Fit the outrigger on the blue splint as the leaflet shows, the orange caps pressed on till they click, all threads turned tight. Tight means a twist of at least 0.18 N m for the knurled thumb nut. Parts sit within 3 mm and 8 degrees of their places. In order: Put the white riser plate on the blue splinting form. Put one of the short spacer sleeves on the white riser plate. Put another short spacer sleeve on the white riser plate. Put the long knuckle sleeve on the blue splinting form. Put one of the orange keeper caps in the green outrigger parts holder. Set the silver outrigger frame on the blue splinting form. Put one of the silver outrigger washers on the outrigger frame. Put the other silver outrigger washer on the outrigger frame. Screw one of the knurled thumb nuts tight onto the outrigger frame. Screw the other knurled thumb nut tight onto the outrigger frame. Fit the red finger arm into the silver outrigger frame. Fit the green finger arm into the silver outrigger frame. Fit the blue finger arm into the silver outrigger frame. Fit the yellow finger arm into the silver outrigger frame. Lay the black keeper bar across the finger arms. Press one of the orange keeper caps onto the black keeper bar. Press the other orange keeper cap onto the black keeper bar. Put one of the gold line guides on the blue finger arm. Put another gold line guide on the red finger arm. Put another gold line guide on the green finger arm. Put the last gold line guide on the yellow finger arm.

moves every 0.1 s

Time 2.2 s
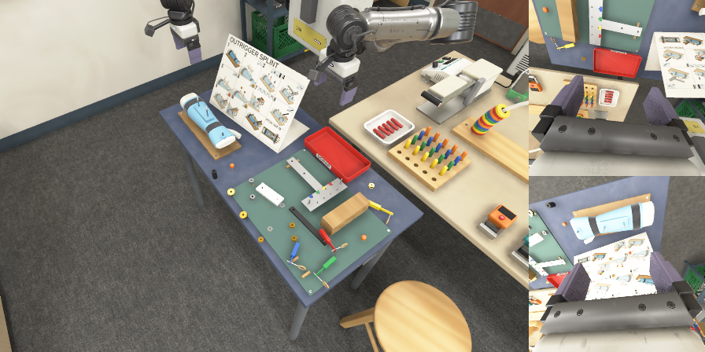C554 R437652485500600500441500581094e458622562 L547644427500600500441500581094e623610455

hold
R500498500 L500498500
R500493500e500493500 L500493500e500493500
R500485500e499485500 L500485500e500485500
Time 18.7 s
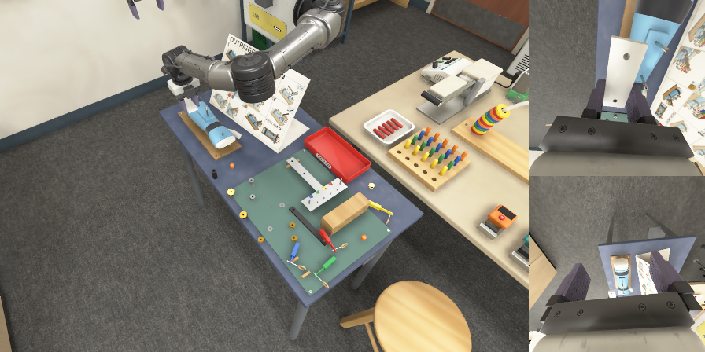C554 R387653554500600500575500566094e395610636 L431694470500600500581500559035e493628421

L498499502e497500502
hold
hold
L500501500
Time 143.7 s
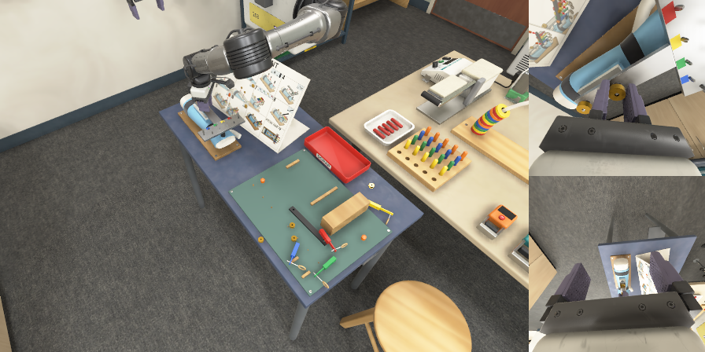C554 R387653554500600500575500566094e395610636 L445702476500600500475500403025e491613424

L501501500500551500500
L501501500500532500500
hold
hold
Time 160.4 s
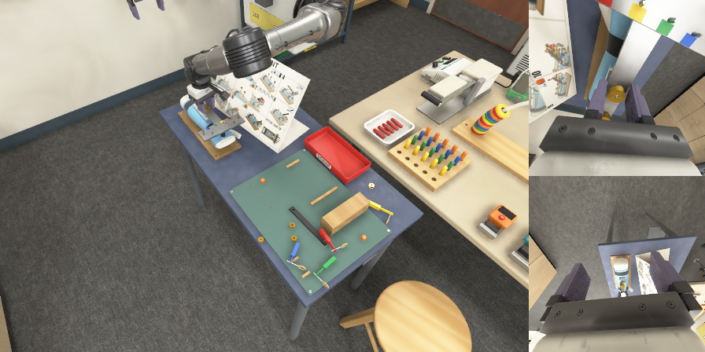C554 R387653554500600500575500566094e395609636 L445703476500600500432500427032e490613424

L500500500500488500500
L500500500500466500500
L500500500500451500500e500500500
L500500501500446500500
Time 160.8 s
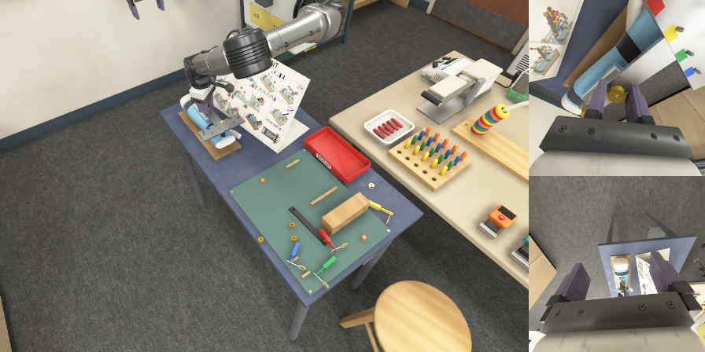C554 R387653554500600500575500566094e395609636 L445703476500600500479500402032e490613424

L500500501500445500500
L500500500500445500500e500500500
L500500499500446500500
L500500500500446500500
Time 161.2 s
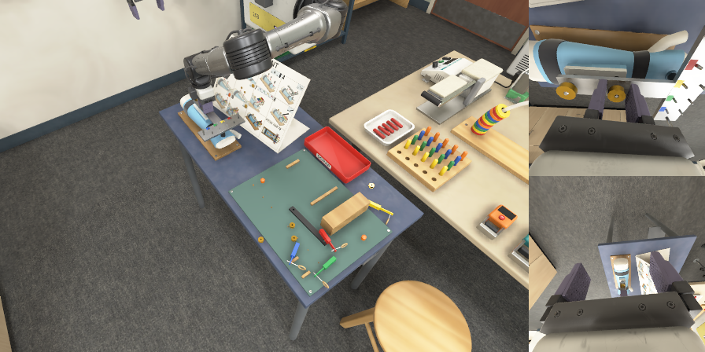C554 R387653554500600500575500566094e395610636 L445703476500600500558500418032e490614424

L500500500500446500500e500500500
L500500500500446500500
L500500500500445500500e500500500
L500500500500446500500
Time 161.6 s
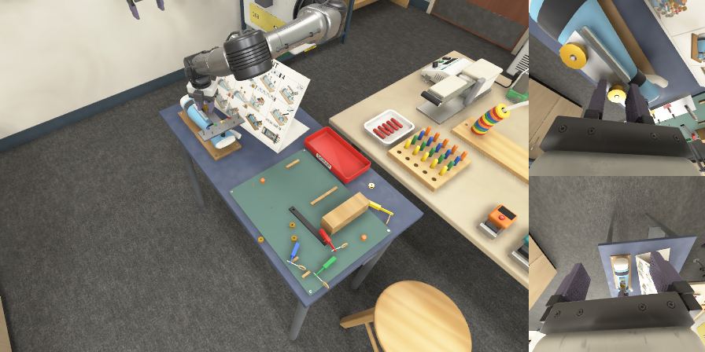C554 R387653554500600500575500566094e395610636 L445703476500600500599500487032e491614424

L500500500500446500500e500500500
L500500500500446500500
L500500500500446500500
L500500500500445500500e500500500
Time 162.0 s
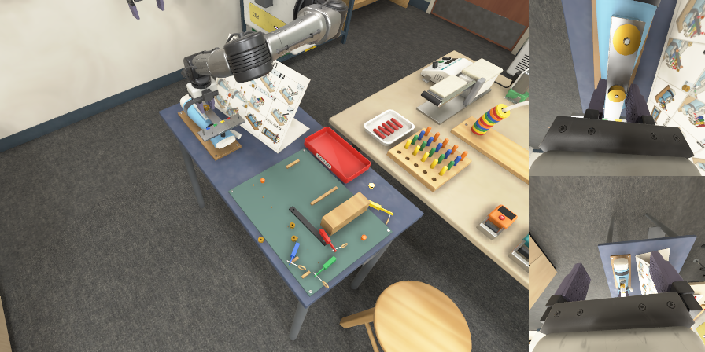C554 R387653554500600500575500566094e395610636 L445703476500600500577500564032e491615423

L500500500500445500500
L500499500500446500500
L500500500501446500500e501501499
L500500500500446500500
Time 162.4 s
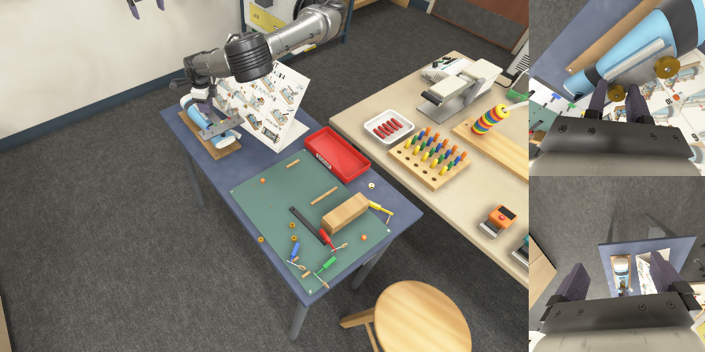C554 R387653554500600500575500566094e395610636 L445703476500600500506500600032e491615423

L500500500500445500500
L500500500500445500500e500502500
L500500500500446500500
L500500500500446500500
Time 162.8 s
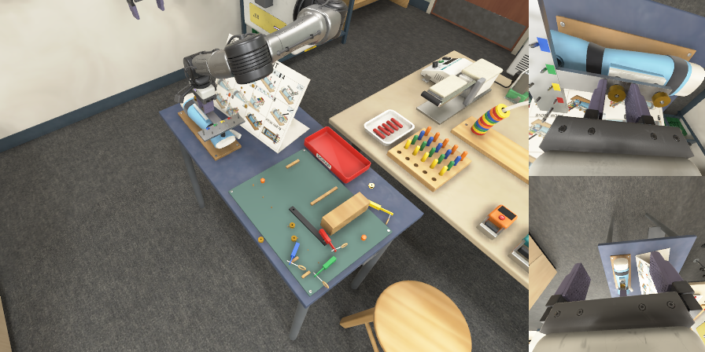C554 R387653554500600500575500566094e395610636 L445703476500600500431500572032e491616423

L500500500500445500500e500502500
L500500500500445500500
L500500500500446500500
L500501500500446500500e500502500
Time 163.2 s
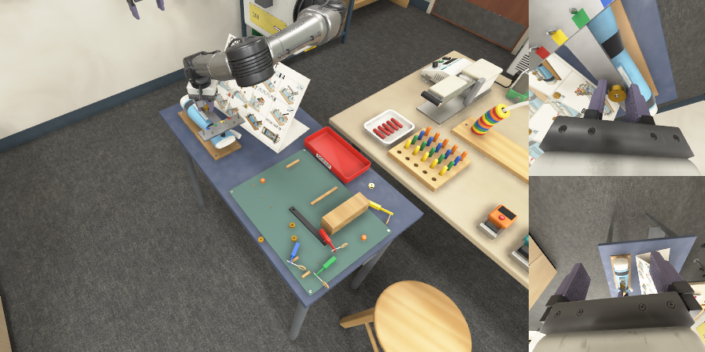C554 R387653554500600500575500566094e395610636 L445703476500600500400501498032e492618422

L500500500500458500500
L500499500500480501500
hold
L500500500500500500500
hold
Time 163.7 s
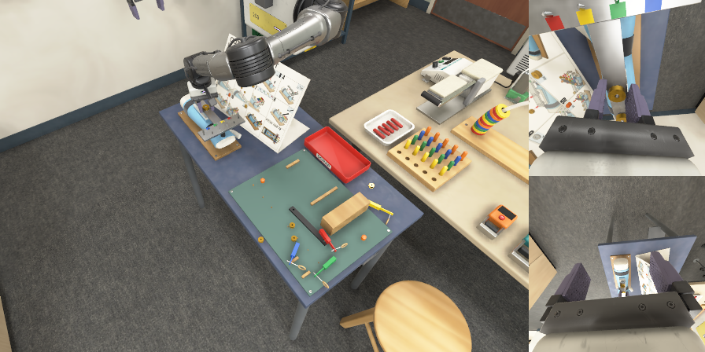C554 R387653554500600500575500566094e395610636 L445703476500600500404500470032e492618422

hold
L500500500500500500468
hold
hold
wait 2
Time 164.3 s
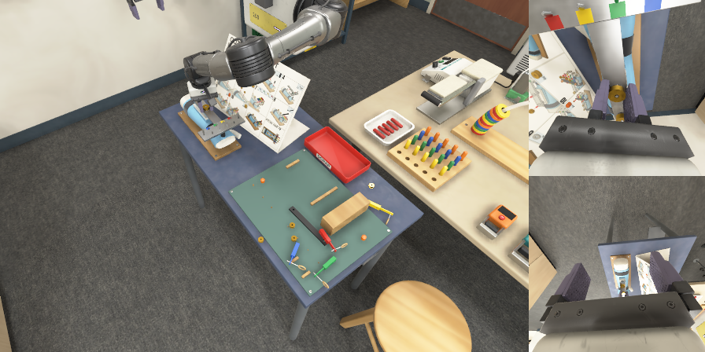C554 R387653554500600500575500566094e395610636 L445703476500600500404500470025e492618422

hold
L500500500500512500500
L500500500500534500500
L500500500500549500500e498497502
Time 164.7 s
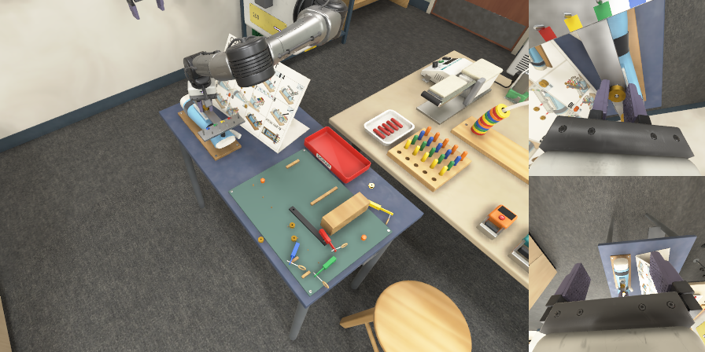C554 R387653554500600500575500566094e395610636 L445703476500600500400500494025e492618422

L500500500500554500500
L500500500500555500500
L500500500500554500500e499498501
L500500500500554500500
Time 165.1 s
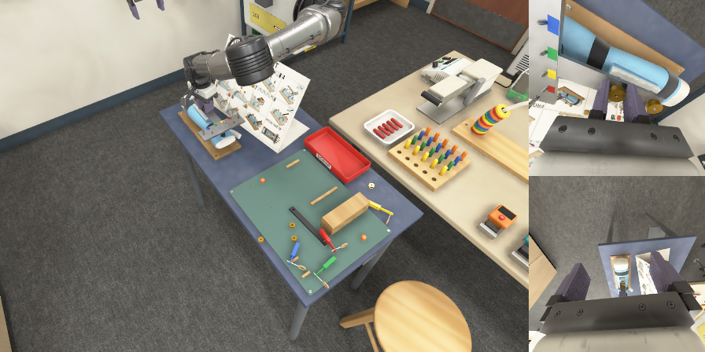C554 R387653554500600500575500566094e395609636 L445703476500600500421500561025e491617422

L500500500500555500500e498495503
L501500500500554500500
L501500500500554500500
L501500500500554500500e499498501
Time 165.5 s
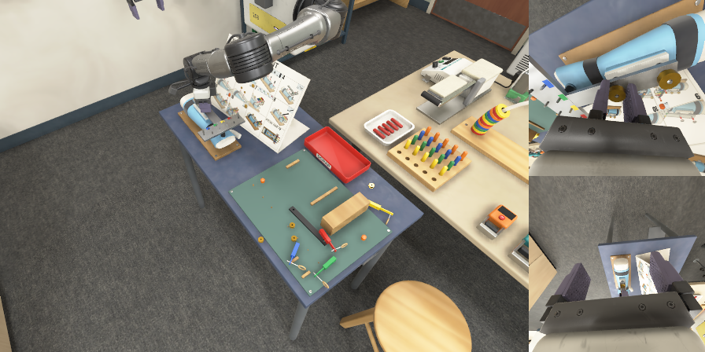C554 R387653554500600500575500566094e395610636 L445703476500600500501500600025e491616423

L501500500500555500500
L500500500500554500500
L501500500500554500500e500498500
L500500500500555500500
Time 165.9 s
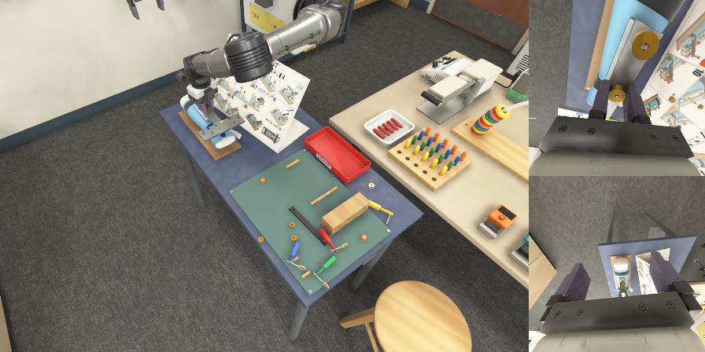C554 R387653554500600500575500566094e395610636 L445703476500600500574500567025e491615423

L500500500500554500500e499497501
L500500500500555500500
L500500500500555500500e499496502
L500500500500554500500
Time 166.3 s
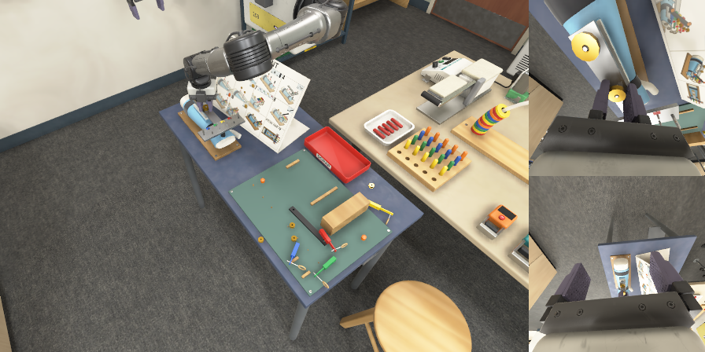C554 R387653554500600500575500566094e395610636 L445703476500600500600500491024e490614424

L500500500500554500500
L500500500500554500500e499498501
L500500500500554500500
L500500500500555500500
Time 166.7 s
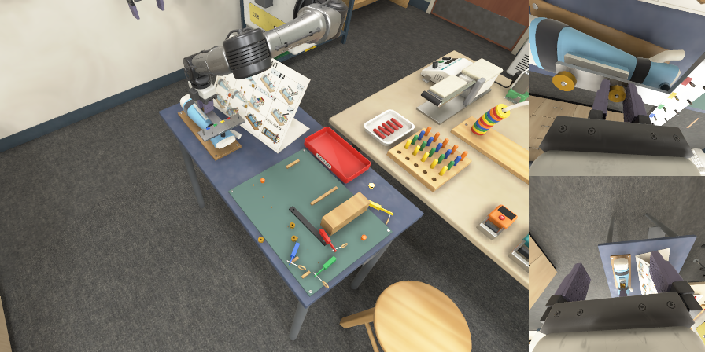C554 R387653554500600500575500566094e395610636 L445703476500600500562500421024e490614424

L500500500500555500500e499499501
L500500500500555500500
L500500500500555500500
L500500500500554500500e500498500
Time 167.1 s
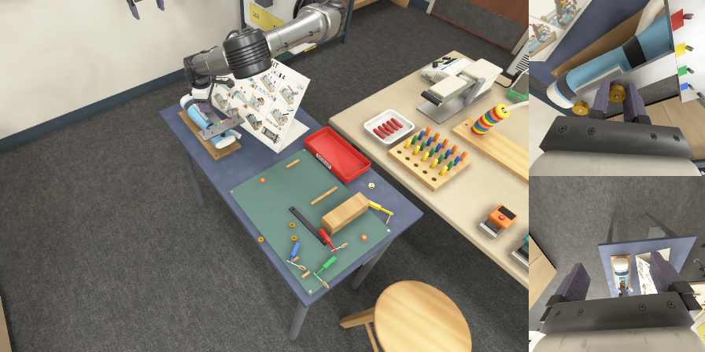C554 R387653554500600500575500566094e395610636 L445703476500600500483500401024e490614424

L500500500500554500500
L500500500500542500500
L500500500500521500500
hold
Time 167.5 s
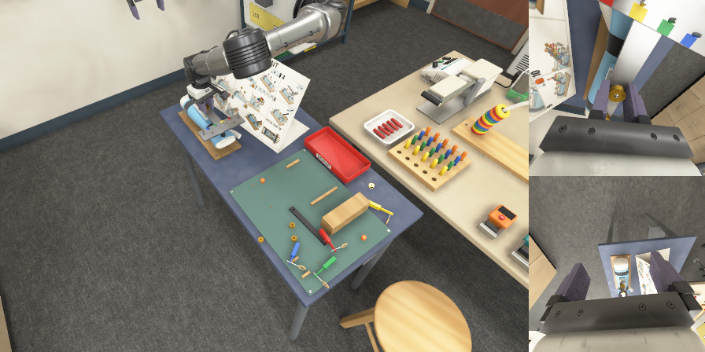C554 R387653554500600500575500566094e395609636 L445703476500600500432500427024e490613424

hold
L500500500500500500510
L500500500500500500507
hold
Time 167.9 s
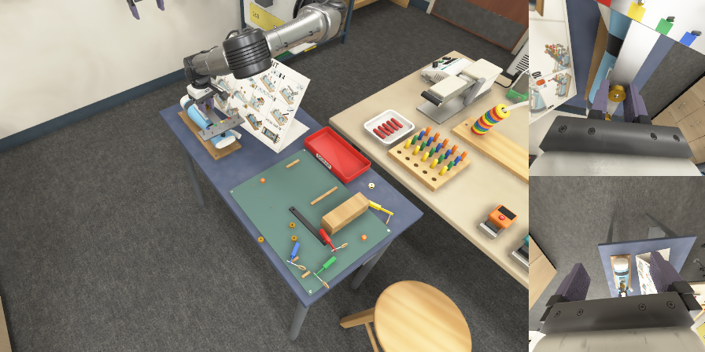C554 R387653554500600500575500566094e395609636 L445703476500600500431500428030e490613424

hold
L500500500500496500500
L500500500500477500500e499497502
L500500500500456500500
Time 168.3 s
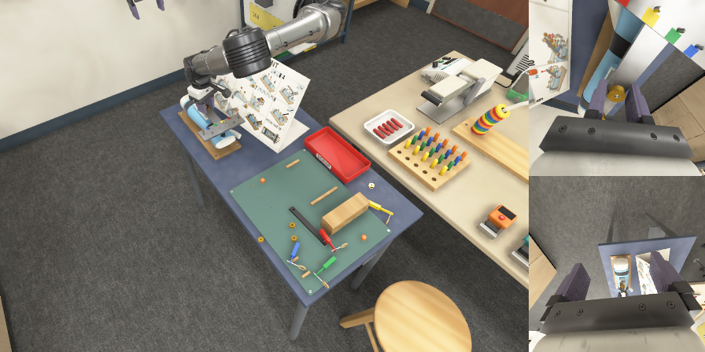C554 R387653554500600500575500566094e395610636 L445703476500600500450500413032e490613424

L500500500500448500500
L500500500500446500500e499500501
L500500500500445500500
L500500500500446500500
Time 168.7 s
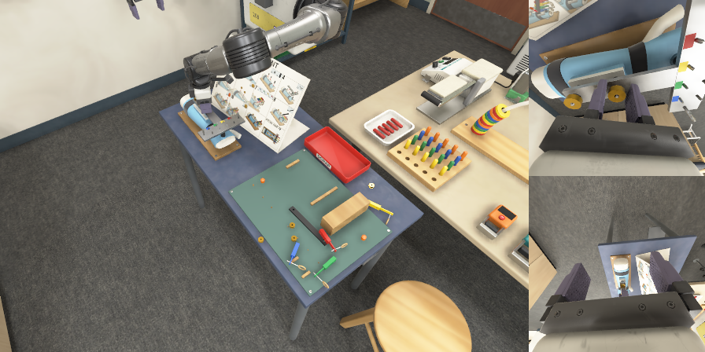C554 R387653554500600500575500566094e395610636 L445703476500600500530500405032e490613424

L500500500500446500500e500500500
L500500500500446500500
L500500500500446500500
L500500500500445500500
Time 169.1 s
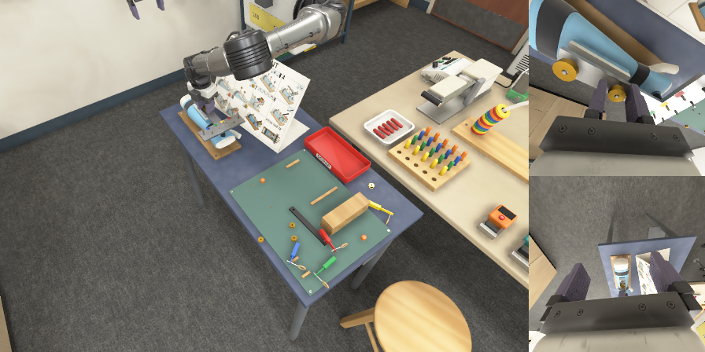C554 R387653554500600500575500566094e395610636 L445703476500600500590500457032e491614424

L500500500500446500500e499500501
L500500500500446500500
L500500500500446500500
L501500500500446500500e500501500
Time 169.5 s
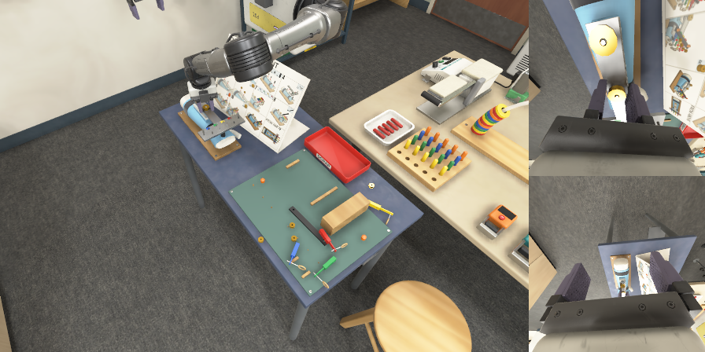C554 R387653554500600500575500566094e395610636 L445703476500600500593500537032e491615423

L500500500500446500500
L500500500500446500500
L500500500500446500500e500501500
L500500500500445500500
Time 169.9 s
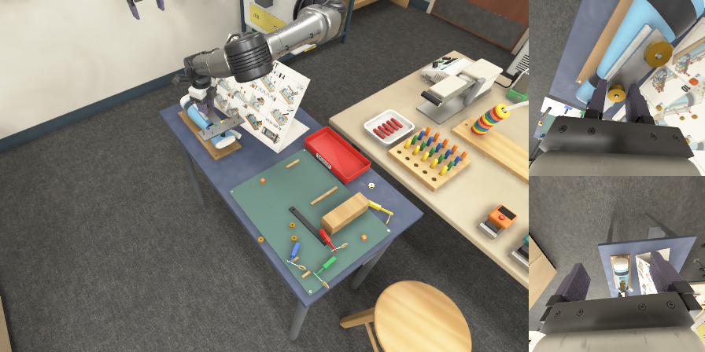C554 R387653554500600500575500566094e395610636 L445703476500600500537500593032e491615423

L500500500500445500500e500501500
L500500500500446500500
L500500500500446500500e500500500
L500500500500446500500
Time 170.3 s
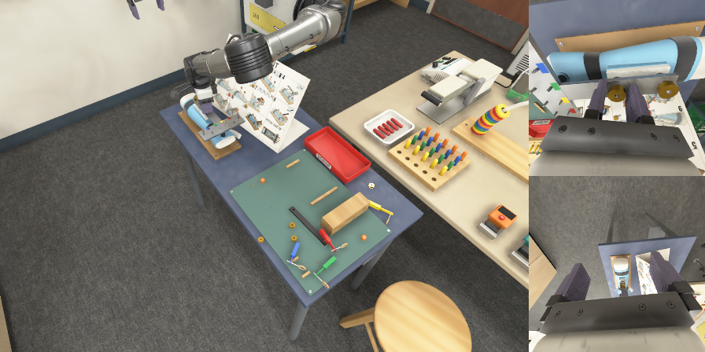C554 R387653554500600500575500566094e395610636 L445703476500600500456500590032e491616423

L500500500500446500500
L500500500500446500500e501501499
L500500500500445500500
L500500500500445500500
